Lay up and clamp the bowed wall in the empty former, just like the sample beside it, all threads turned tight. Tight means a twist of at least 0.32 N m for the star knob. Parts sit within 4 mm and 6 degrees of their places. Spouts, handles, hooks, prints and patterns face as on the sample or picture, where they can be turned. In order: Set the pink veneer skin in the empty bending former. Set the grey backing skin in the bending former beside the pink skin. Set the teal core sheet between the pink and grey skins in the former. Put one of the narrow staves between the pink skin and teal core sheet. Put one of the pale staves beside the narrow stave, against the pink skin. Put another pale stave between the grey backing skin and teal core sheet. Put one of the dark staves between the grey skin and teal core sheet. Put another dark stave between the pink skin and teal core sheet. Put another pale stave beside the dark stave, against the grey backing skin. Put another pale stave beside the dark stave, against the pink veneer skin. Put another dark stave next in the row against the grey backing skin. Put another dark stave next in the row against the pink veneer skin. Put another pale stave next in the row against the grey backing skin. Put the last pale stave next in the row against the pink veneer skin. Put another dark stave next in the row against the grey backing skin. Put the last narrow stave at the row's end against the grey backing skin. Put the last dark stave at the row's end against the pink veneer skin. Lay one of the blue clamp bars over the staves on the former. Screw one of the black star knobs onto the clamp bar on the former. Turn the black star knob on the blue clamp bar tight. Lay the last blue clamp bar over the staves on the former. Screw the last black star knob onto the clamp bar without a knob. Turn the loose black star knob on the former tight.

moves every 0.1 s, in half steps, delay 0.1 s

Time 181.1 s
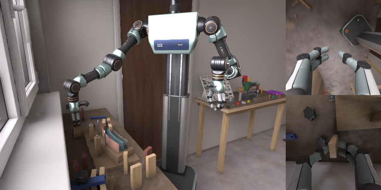C514 R399605498497599513539513409024t500479645i512520647m488520646e450518547 L596574478500600501468499595023t500521645i512481646m488481646e645533539

R508486508486496497500
R511490513482496495500
R512496509482496495500
R508498506
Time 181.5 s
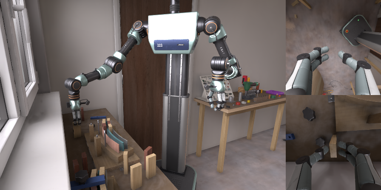C514 R400604499499600505541505409024t500479645i512520647m488520646e450523555 L596574478500600501468499595023t500521645i512481646m488481646e645533539

hold
hold
Rt500503500i500496500m500497500
R500498500498500500500t500504500i500495500m500496500
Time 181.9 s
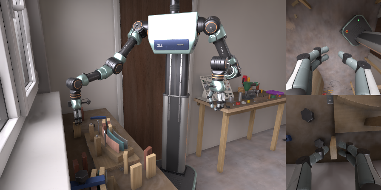C514 R401604500500600501542501409024t500479645i512520647m488520646e450525559 L596574478500600501468499595023t500521645i512481646m488481646e644533539

Ri500495500
R502498504t500504501i500495500m500496501
Rt500504501i500495500m500496501
Rt500499500i500495500m500496500
